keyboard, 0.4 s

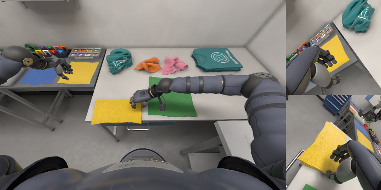R -25 552 290, -14 99 0, -99 -14 -1, 31, tips 15 24 124, 21 70 125, 4 69 125, -12 71 122, -28 73 109. L -420 425 423, 0 100 0, 0 0 -100, 31, tips 15 -24 124, 21 -70 125, 4 -70 125, -12 -71 122, -28 -73 109. Base. Head 0 56. Camera 1427, 0 83 56, 100 0 0

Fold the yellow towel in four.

R> a2 f24 w1 j2
